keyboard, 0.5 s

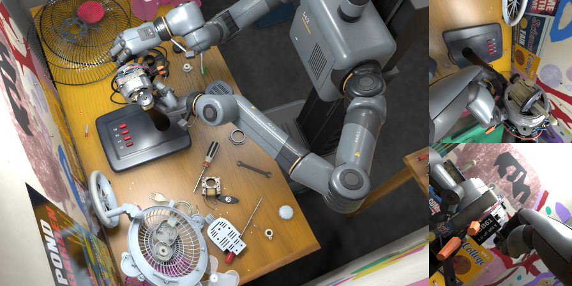R -220 993 639, -63 77 -11, -65 -61 -45, 0, tips 15 44 121, 24 50 124, 6 49 121, -14 43 56. L -137 1011 572, -79 -15 59, 19 -98 0, 0, tips 17 -34 107, 25 -57 109, 6 -44 75, -13 -40 67. Base. Camera 1384, 3 93 38, 100 -4 0

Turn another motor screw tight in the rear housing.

L> r1 w1 k1 e3 l2 thumb 0 -6 -1 index -1 5 -1
